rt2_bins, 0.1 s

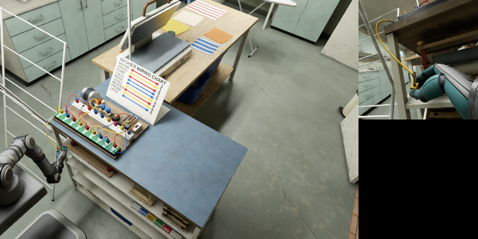R 451 190 695, 42 85 -31, 85 -26 45, 12, tips 13 28 104, 18 52 105, 4 52 105. Base. Camera -63 -866 2156, 62 29 -73, 53 -84 12

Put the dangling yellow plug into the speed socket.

0 127 127 134 122 138 113 255 128 128 128 128 128 128 128 128 128 128 128 128
